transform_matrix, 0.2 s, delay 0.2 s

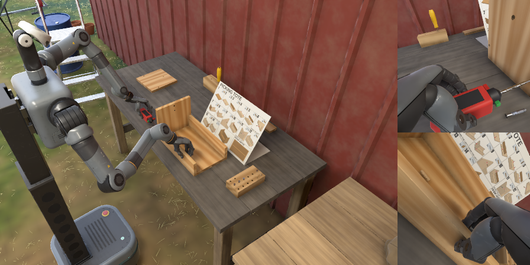R 542 -275 856, -1 -26 -97, 100 -4 0, 11, tips 17 32 123, 25 60 125, 6 60 124, -14 60 121. L 568 156 850, -3 -44 -90, -100 6 1, 35, tips 18 -20 124, 26 -72 125, 6 -72 125, -15 -72 121. Base. Camera -129 -1271 2048, 46 60 -66, 78 -62 -1
right matrix: 0.035 0.999 -0.014 0.542 0.966 -0.038 -0.257 -0.275 -0.258 -0.004 -0.966 0.856; gripper: 0.011; thumb: 0.017 0.032 0.123; index: 0.025 0.060 0.125; middle: 0.006 0.060 0.124; ring: -0.014 0.060 0.121
left matrix: -0.047 -0.998 -0.031 0.568 -0.895 0.055 -0.443 0.156 0.444 0.007 -0.896 0.850; gripper: 0.035; thumb: 0.018 -0.020 0.124; index: 0.026 -0.072 0.125; middle: 0.006 -0.072 0.125; ring: -0.015 -0.072 0.121
base: 0.000 0.000 0.000

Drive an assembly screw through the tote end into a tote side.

right matrix: 0.038 0.999 -0.013 0.542 0.966 -0.040 -0.255 -0.274 -0.256 -0.003 -0.967 0.856; gripper: 0.001; thumb: 0.026 0.081 0.093; index: 0.022 0.028 0.108; middle: 0.006 0.042 0.115; ring: -0.014 0.052 0.118
left matrix: -0.048 -0.998 -0.031 0.567 -0.894 0.057 -0.445 0.156 0.446 0.007 -0.895 0.851; gripper: 0.020; thumb: 0.027 -0.072 0.096; index: 0.023 -0.040 0.112; middle: 0.006 -0.051 0.118; ring: -0.015 -0.066 0.119
